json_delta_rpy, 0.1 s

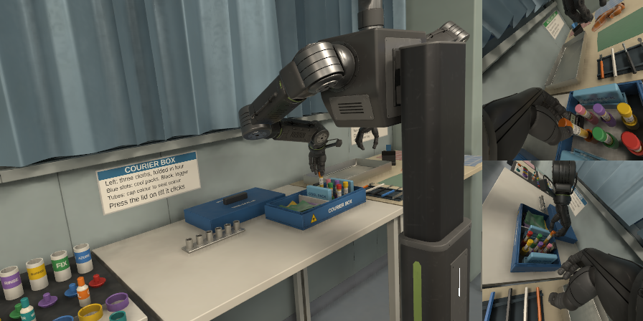R 301 -398 205, 0 1 -100, 70 72 0, 32, tips 13 17 105, 18 62 105, 4 62 105, -11 62 102, -23 63 92. L 388 -195 132, 1 -1 -100, -62 78 -2, 11, tips 12 -27 104, 18 -49 105, 3 -52 105, -10 -46 102, -23 -48 92. Base. Camera -464 921 473, 76 -63 -19, -65 -75 -10

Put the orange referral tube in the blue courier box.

{"left": {"position": {"x": -0.4, "y": 0.4, "z": -2.1}, "grip": 0.00}}
